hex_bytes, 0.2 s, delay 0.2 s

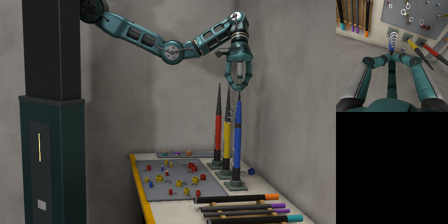R 255 171 1527, 1 100 -2, 7 2 100, 2, tips 0 -9 152, 8 5 151, -8 5 152. Base. Camera 548, 0 17 99, 100 -1 0

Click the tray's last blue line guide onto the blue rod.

A2E7F3993853783808DB38007C180183F81480B7C881C815800800800
